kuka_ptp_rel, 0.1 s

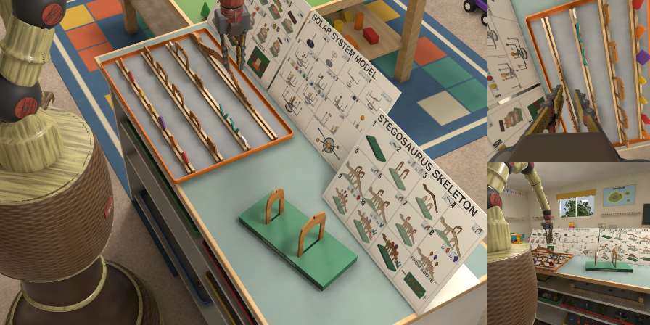R joints -50 31 26 76 -1 46 116, 452 508 155, 0 -1 -100, -91 -42 0, 25. Torso joints 246. Camera 743 -1068 1466, -11 67 -74, 99 16 -1

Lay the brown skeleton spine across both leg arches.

PTP_REL {A1 -1.81, A2 1.52, A3 -0.64, A4 -1.78, A5 -0.01, A6 0.84, A7 -0.78}
